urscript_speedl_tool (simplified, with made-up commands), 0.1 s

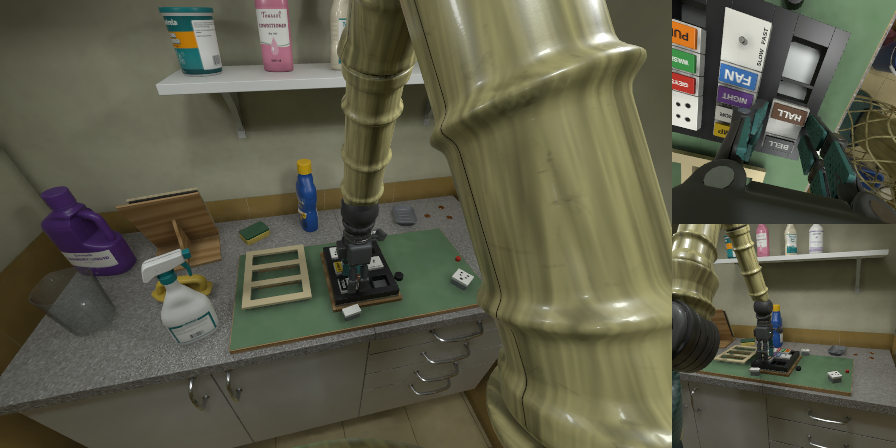R 50 570 493, -1 100 -1, 20 -1 -98, 52. Base. Head -15 38. Camera 657, 0 61 79, 100 0 0

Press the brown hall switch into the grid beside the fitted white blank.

speedl(in_tool([0.078, -0.007, -0.090, 0.00, 0.00, 0.00]), a=5)
rq_move(137)
set_base([0.000, 0.000, 0.00])
set_head([0.00, 0.00])
